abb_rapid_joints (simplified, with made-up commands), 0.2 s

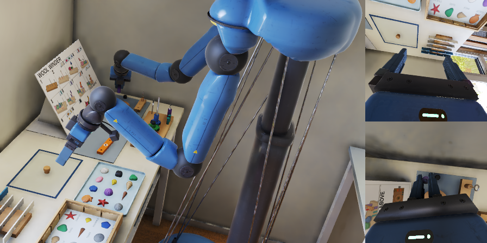R joints 24 27 59 -26 -66 -124, 583 -542 75, 16 -51 -85, -96 -28 -1, 16. L joints 13 2 129 6 -106 -10, 483 285 247, 43 0 -91, 0 100 0, 94. Torso joints 706. Base. Camera 31 1371 1071, 10 -86 -50, -97 -20 15
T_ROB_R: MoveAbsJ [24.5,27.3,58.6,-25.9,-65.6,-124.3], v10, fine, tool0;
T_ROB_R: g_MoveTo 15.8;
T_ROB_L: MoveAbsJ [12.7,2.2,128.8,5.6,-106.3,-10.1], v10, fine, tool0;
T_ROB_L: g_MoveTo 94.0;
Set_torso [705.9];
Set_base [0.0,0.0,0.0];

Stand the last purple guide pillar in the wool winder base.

T_ROB_R: MoveAbsJ [23.0,20.2,73.6,-27.4,-76.7,-119.6], v300, fine, tool0;
T_ROB_R: g_MoveTo 0.0;
Set_base [-0.2,0.2,0.0];
